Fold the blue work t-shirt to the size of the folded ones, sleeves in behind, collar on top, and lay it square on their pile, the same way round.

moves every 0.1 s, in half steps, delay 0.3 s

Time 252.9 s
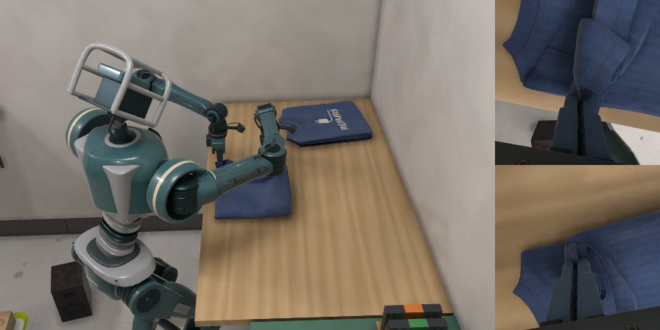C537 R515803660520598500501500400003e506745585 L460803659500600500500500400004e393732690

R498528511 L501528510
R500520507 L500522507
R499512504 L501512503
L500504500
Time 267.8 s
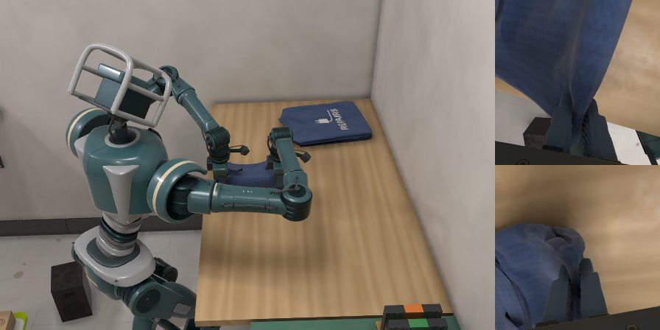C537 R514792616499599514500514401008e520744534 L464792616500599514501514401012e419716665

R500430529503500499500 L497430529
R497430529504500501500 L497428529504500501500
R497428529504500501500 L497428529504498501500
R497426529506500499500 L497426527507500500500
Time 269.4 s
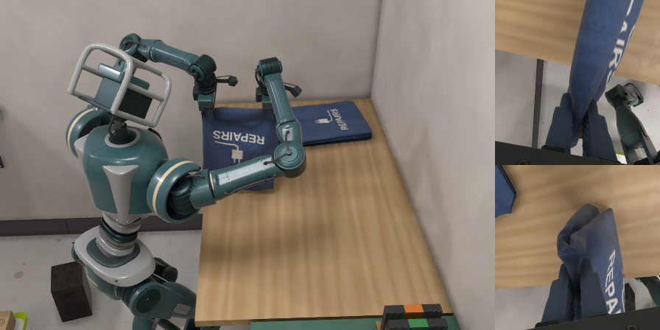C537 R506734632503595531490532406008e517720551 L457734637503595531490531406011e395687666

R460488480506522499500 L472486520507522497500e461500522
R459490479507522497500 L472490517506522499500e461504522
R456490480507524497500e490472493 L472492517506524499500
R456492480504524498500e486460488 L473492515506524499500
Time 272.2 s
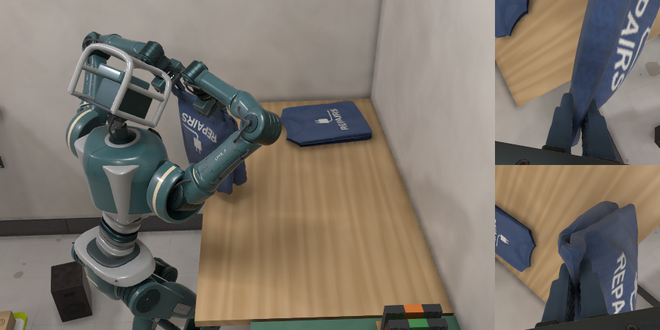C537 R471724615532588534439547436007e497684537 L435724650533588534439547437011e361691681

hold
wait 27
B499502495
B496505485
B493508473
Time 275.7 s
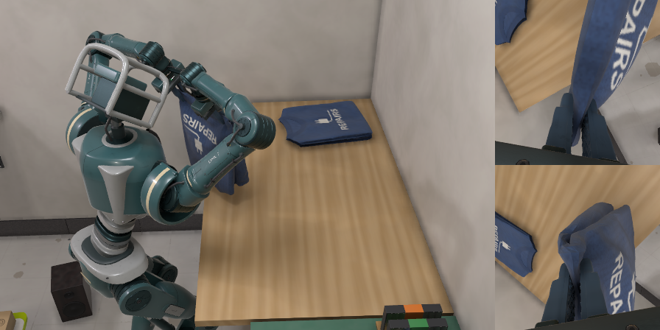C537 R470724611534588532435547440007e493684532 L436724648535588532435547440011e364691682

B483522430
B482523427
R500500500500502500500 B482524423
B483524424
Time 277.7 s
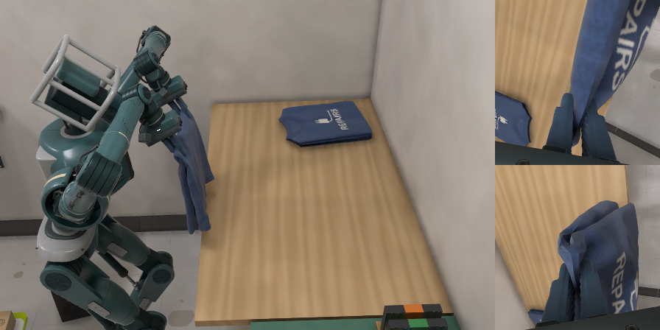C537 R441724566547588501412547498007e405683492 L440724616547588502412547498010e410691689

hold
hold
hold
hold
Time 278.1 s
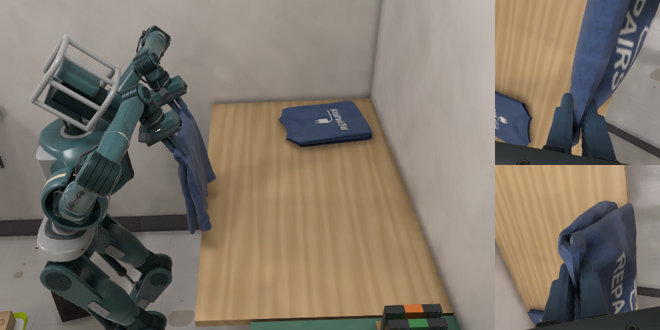C537 R441724566547588501412547498007e405683492 L440724616547588501412547498010e410691689

hold
hold
hold
hold
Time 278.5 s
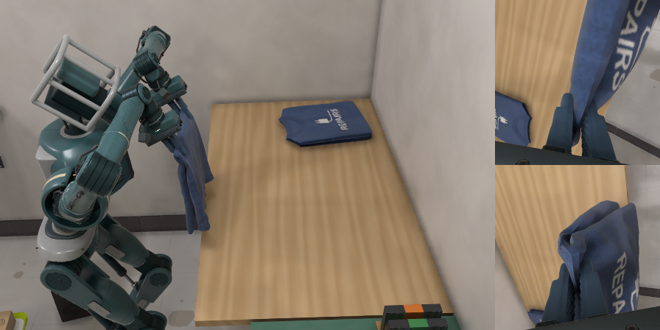C537 R441724566547588501412547498007e405683492 L440724616547588501412547498010e410691689

hold
hold
hold
hold
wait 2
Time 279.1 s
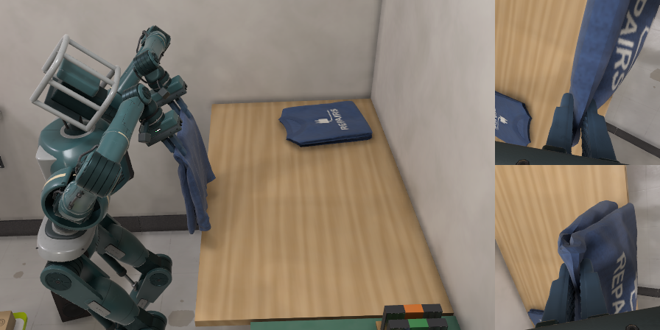C537 R441724566547588501412547498007e405683492 L440724616547588501412547498010e410691689

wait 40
R488506499500500507500 L490506501500500507500
R478512500501502513500 L478512500498502513500
R471518500500502517500e499498502 L471518500500502517500
R464524500498502521500e496496502 L467524499500502522500
R462530499499502523500e494496501 L465530498500502524500
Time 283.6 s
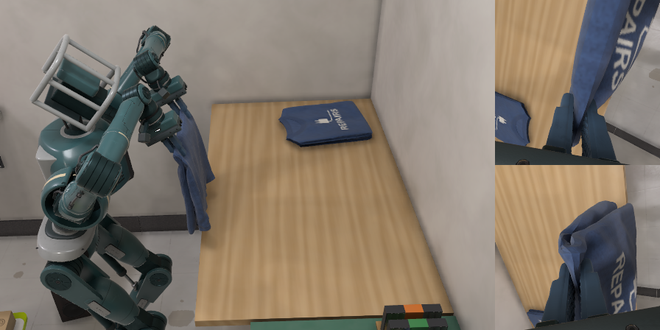C537 R440725566545589501411545498007e405684492 L439725616545589501411545498010e410691689

R465534498500502522500e496496499 L468534500500502522500
R474538499500500517500e496496499 L476540500500500517500
R481544499500500514500e496498502 L483544500501500513505
R488546499501500510500e496496502 L490546501499500509500
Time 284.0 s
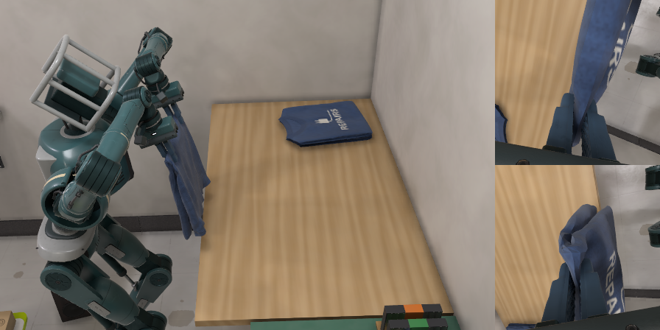C537 R433730566531595500405531499007e405683492 L432730616531595500405531499010e412693690

R493548500500500507500e495494504 L493550500498500506500
R496550499e496492507 L494550501499500504500
R497550498501502503500e494490508 L497548501501500503500
R497546498501502503500e495488511 L497544501501500503500
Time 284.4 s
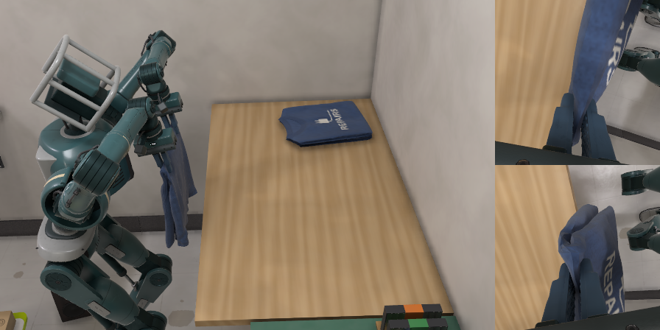C537 R429740566521598500402521499007e404682492 L428740616521598500402521499010e414696691

R497542501e494488516 L497542501
R497536501e494488516 L498536499
R498526499e494488513 L500528500
R501514498e497494508 L500516500
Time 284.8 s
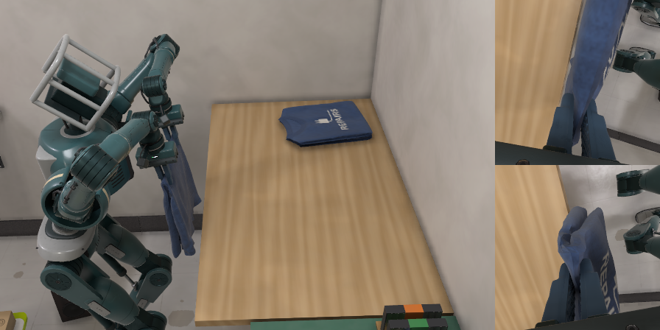C537 R428751566518598500402518500007e403680494 L427751616518598500402518499010e416700691

Re499498502
hold
hold
hold
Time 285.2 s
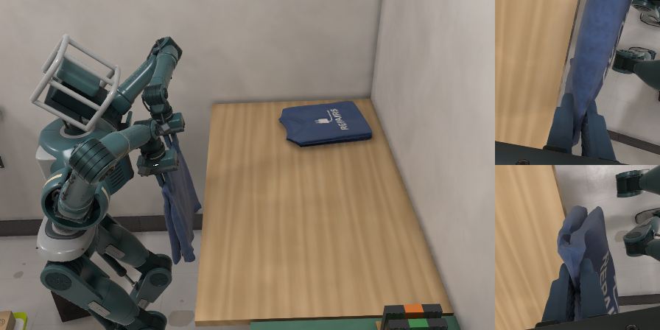C537 R428757566518598500402518500007e402678497 L427757616518598500402518499010e418702691

hold
L502498501
R500500500499500502500
hold
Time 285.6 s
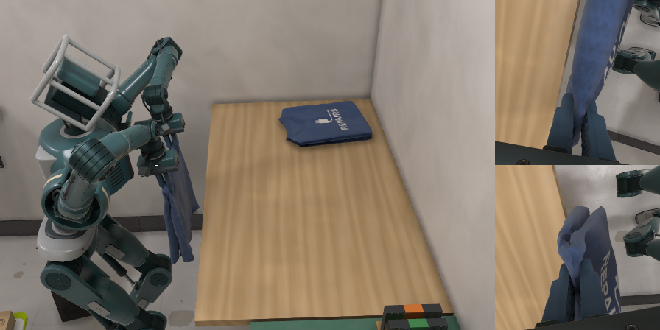C537 R428757566518598500402518500007e402678497 L427757616518598500402518499010e418702691

hold
hold
hold
hold
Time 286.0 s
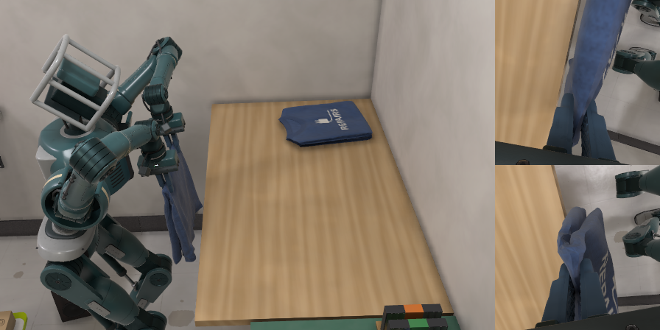C537 R428757566518598500402518500007e402678497 L427757616518598500402518499010e418702691

hold
hold
R507500500 L509500501
R517500500 L519500501
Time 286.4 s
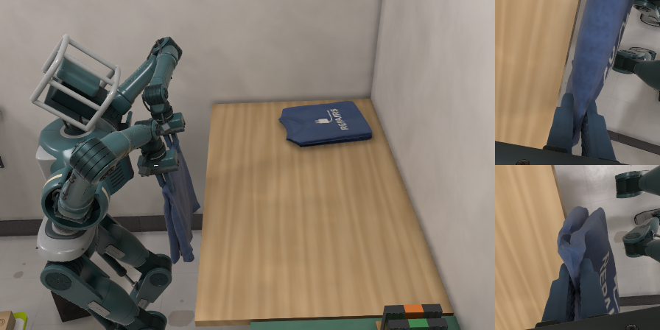C537 R428757566518598500402518499007e402678497 L427757616518598500402518499010e418702691

R527502499 L526502501
R530504498 L529504500
R534504499 L534506499
R538506501 L539508500
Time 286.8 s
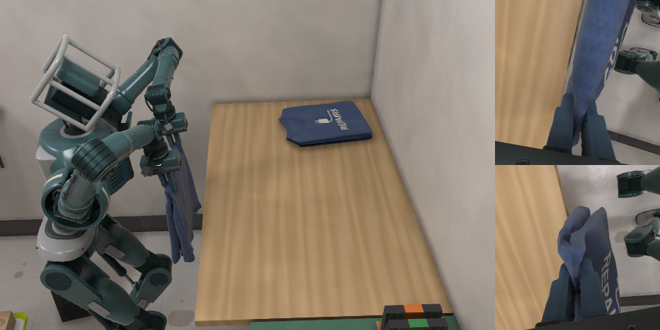C537 R431757566518598500402518499007e403678498 L430757616518598500402518499010e418703691

R540510501 L540508501
R543512500 L543510500
R546514500 L548514501
R550516500 L550516500
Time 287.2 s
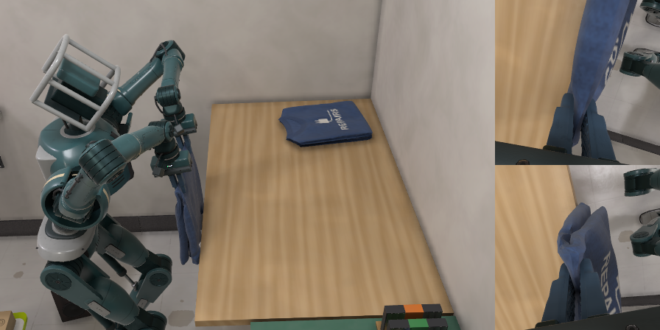C537 R438758566517599500402517499007e407680499 L438758616518598500402518499010e420706691

R552520501 L550520500e510510492
R550524500502500501500 L550526500
R550532500 L550532500501500503500
R552540499 L553538500
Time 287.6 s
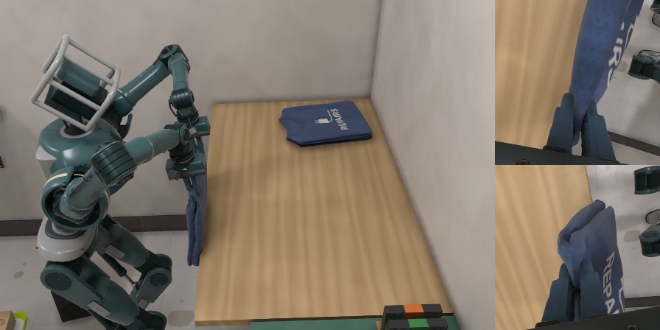C537 R449762566517599499401517500007e412683501 L449762616517598500402517499010e423709690

R552544499501500503500 L552544501501500503500
R553546500 L552548501
R553548500501500503500 L553548500499500502500
R552548501499500504500 L553546500499500504500
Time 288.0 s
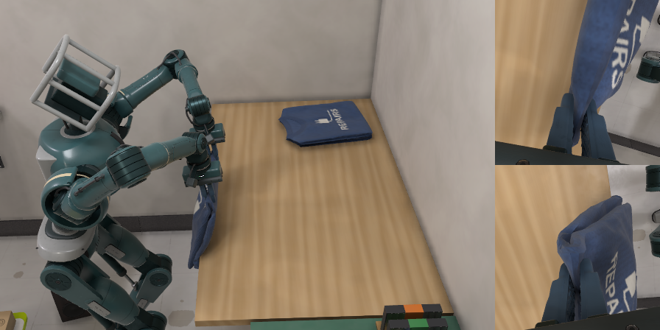C537 R460769566516599500401516500007e419688503 L460769616516599501401516499010e426713688

R552546501 L552546499
R553548500501500503500 L552548501501502503500
R550548500502500504500 L550548500501502503500
R549548499501500506500 L550546500499500504500e518522473
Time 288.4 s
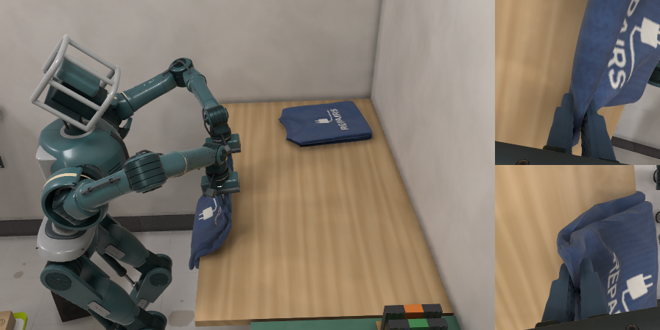C537 R472780566513599500401513499007e428695507 L472780616513599500401513499010e431719684

R548546501499500504500 L549546499499500504500
R548544501499500504500 L548544501499500504500
R546542500 L545544501
R545540501501500503500 L546540500501500503500
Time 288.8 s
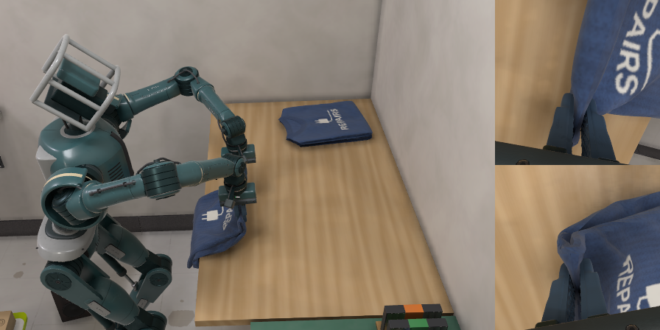C537 R483791566509600500400509499007e435705512 L483790616509600500400509499010e435725679

R542538502501500503500e522556517 L543538500501500503500
R540536501501500503500 L540536501501500503500
R539536500499500504500 L539534500501500503500
R536532500499500504500 L536530500499500504500
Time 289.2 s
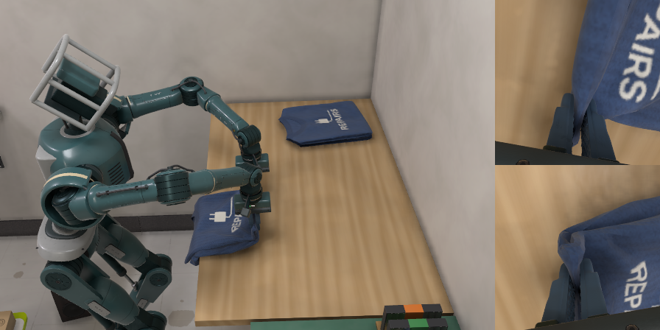C537 R493800566506600500400506499007e441715517 L493800616506600500400506499010e439732672

R533528501501500503500 L533528501
R532524500501500503500 L532526500499500502500
R527522499 L527520499
R524520500499502502500 L524518500501500503500
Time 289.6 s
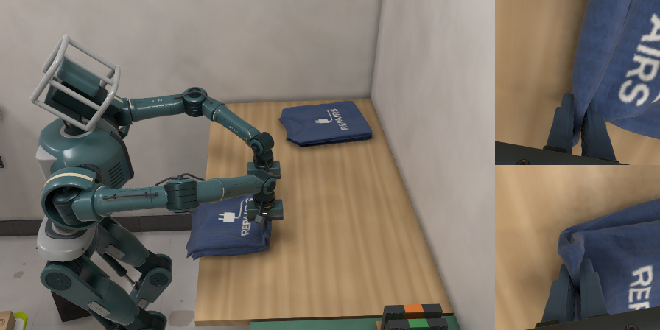C537 R502807566503600500400503499007e444726523 L501807617502600500400502499010e442738664

R522516500 L522514500
R516514501500500500500 L517512500
R507508500 L509506501
R503502499
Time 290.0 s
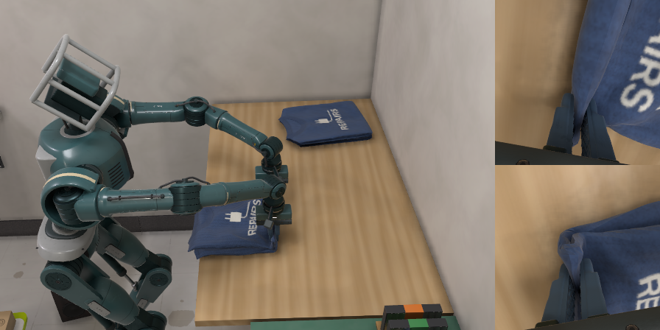C537 R508812566501600500400501500007e446734529 L507812617500600500400500499010e443743656

R503500499500500500500
hold
R500502500
hold
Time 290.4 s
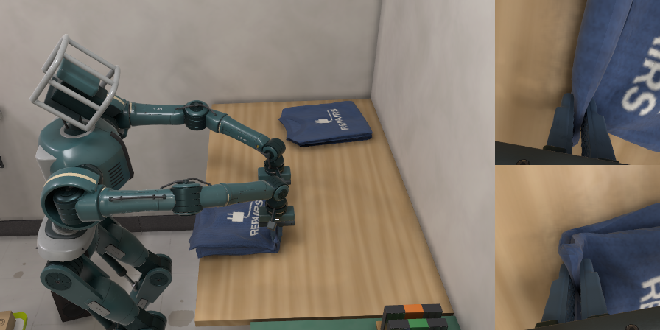C537 R509813566501600500400501499007e446737532 L508813617500600500400500499010e443744652

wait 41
R504500501500500500540 L504502501500500500540
R507500500500500500540 L507500500500500500540
R509500501499500497540 L510500499499500497540
R511498502501500496540 L510498499501500496540
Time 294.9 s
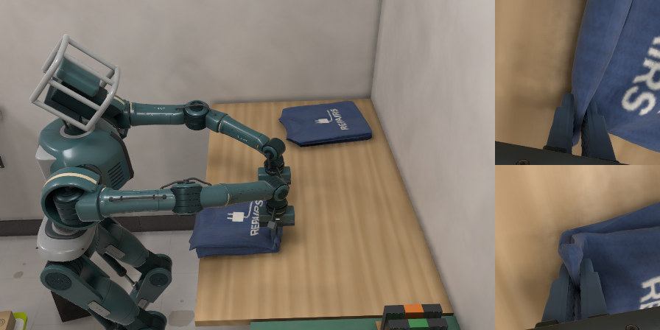C537 R509813566501600500400501499007e446737532 L509813617500600500400500499010e443744652

R512496501501500496539 L512496501501500496536
R512496501501500496500 L514496500499500494500
R516496501500500493500 L517494500500500493500
R519494501498500492500 L519494501500500493500
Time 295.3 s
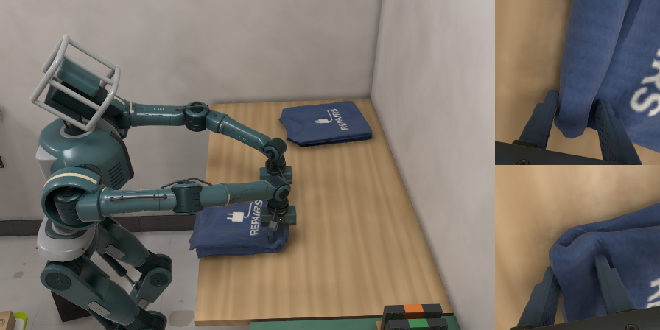C537 R511813566502600500400502499041e446738533 L510813617502600500400502499044e443745651

R524492500499500490500 L523492498499500490500
R527490499502500487500 L527490499499500487500
R523486498501500488500 L523486501501500488500
R517480500499500490500 L517480500501500491500
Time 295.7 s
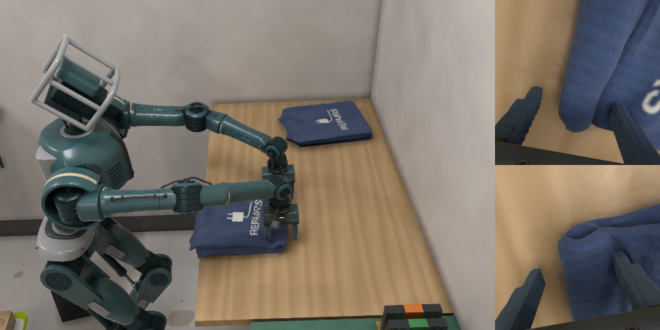C537 R514812567507600500400507499071e446738534 L514812617507600500400507499071e443744649

R508466498 L507468500
R499452494500500500500 L498454499
R492438490 L491438499
R488434489501500503500 L488432499499500502500
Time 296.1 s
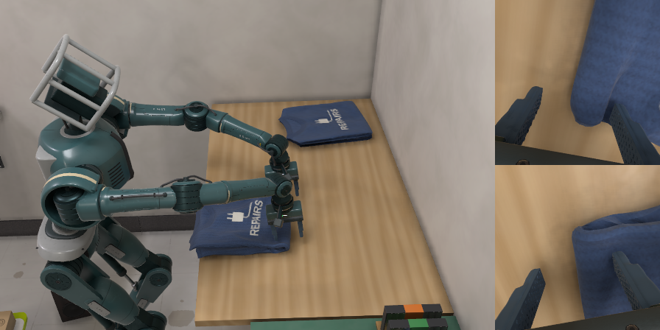C537 R519809567515599500401515499071e446736534 L519809617515599500401515499071e443743649

R483436486499500504500 L484432499499500504500
R477446484 L478440497
R464452478499500504500 L471446493499500504500
R451452472501500506500 L462446489499500504500
